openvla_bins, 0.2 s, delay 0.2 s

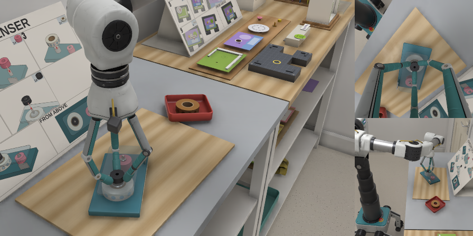R -111 106 786, -2 83 56, -94 -21 28, 21, tips 0 -16 198, 16 9 199, -14 10 199. Camera 592, 2 -83 -56

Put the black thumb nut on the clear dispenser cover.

128 128 128 126 202 178 9 128 128 128 128 128 128 128 128 128
